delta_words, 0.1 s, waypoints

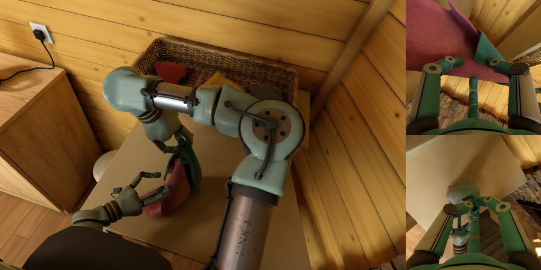R -19 527 381, 44 89 12, 26 0 -97, 3, tips 0 -1 146, 11 10 148, -9 9 147. L -83 722 349, 77 17 62, -47 -52 72, 44, tips 0 32 146, 25 -14 147, -25 -14 147. Base. Camera 874, 6 79 61, 100 -7 0

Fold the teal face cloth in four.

R right 0 tipaway 0 open 48t500533471i460473457m537475460 L near 1 tipaway 0 close 10t500500500i493504500m506504500 B500500500
